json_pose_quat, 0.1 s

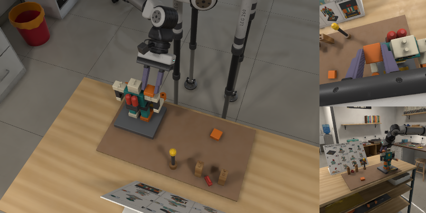R 716 -21 223, 63 1 -78, 0 -100 0, 33. Base. Camera 1264 283 1025, -51 -26 -82, -39 92 -5
{"arm": {"position": [0.716, -0.021, 0.223], "rotation": [0.003, -0.943, -0.001, -0.333], "gripper": 0.033}, "base": [0.000, 0.000, 0.000]}

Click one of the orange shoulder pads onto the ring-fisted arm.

{"arm": {"position": [0.715, -0.021, 0.215], "rotation": [0.002, -0.943, 0.000, -0.334], "gripper": 0.000}}
